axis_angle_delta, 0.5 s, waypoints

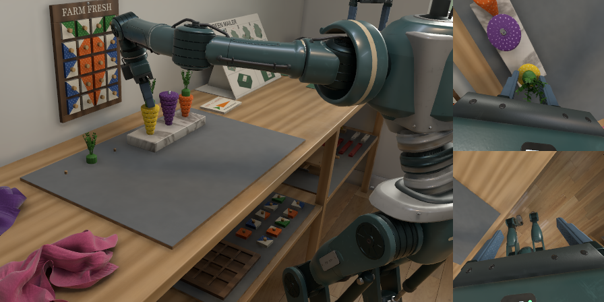R 396 -130 1143, 0 0 -100, 0 -100 0, 110. L 466 529 941, -1 -27 -96, -100 8 -1, 39. Base. Camera -727 862 1366, 82 -40 -42, -41 -91 6

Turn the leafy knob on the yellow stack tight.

right position: 0.0 0.0 0.0
left position: -0.4 -0.1 0.0; rotation: 0.00 0.00 1.00 62.2
base: 0.0 0.0 0.0
